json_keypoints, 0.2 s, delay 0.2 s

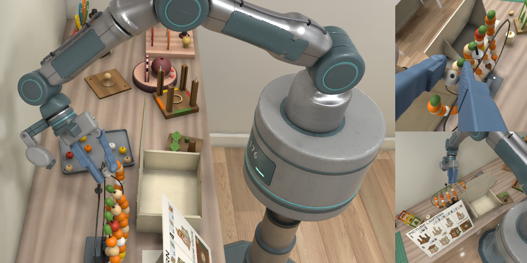R 596 11 315, -40 64 -66, 88 7 -46, 23. Base. Camera 735 757 1218, -32 -64 -70, -93 35 10
{"arm": {"points": [643.2, -65.7, 394.2, 576.4, 9.3, 325.0, 614.6, 12.2, 304.9]}, "base": [0.0, 0.0, 0.000]}

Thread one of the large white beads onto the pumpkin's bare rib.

{"arm": {"points": [640.9, -65.5, 388.7, 584.3, 10.3, 314.1, 602.2, 11.6, 304.7]}, "base": [0.1, 0.1, 0.000]}
